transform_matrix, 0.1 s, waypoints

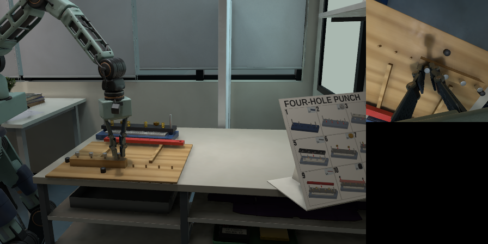R 534 -228 65, 0 1 -100, -91 -41 -1, 14. Base. Camera 684 -1317 439, 6 97 -25, 100 -7 -2
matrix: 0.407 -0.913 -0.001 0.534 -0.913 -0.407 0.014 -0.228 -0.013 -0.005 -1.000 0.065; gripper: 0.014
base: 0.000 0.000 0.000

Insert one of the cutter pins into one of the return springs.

matrix: 0.408 -0.913 0.001 0.534 -0.913 -0.408 0.013 -0.227 -0.011 -0.006 -1.000 0.103; gripper: 0.000
